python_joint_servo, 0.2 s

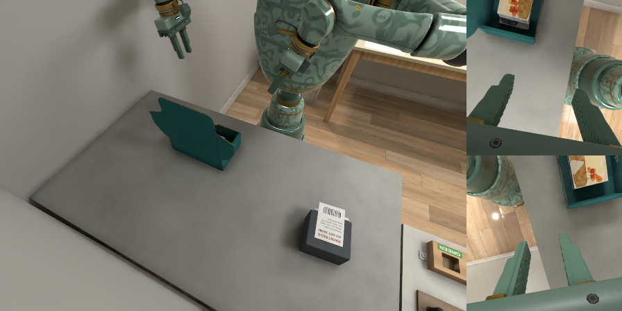R joints 78 70 -64 117 140 -118 -5, 377 -303 311, -5 20 -98, 100 4 -4, 34. L joints 97 36 -88 118 121 -85 20, 379 45 313, 2 -35 -94, -100 -5 0, 67. Torso joints 417. Base. Camera 933 217 707, -52 -30 -80, -51 86 0
right.servo_j([1.353, 1.224, -1.115, 2.044, 2.445, -2.057, -0.085])
right.gripper.move(0.034)
left.servo_j([1.691, 0.621, -1.532, 2.067, 2.104, -1.490, 0.355])
left.gripper.move(0.067)
torso.move(0.417)
base.move(0.000, 0.000, 0.000)

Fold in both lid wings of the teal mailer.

right.servo_j([1.273, 1.161, -1.102, 1.842, 2.337, -2.029, -0.264])
left.servo_j([1.535, 0.625, -1.497, 1.933, 2.003, -1.396, 0.161])
left.gripper.move(0.038)
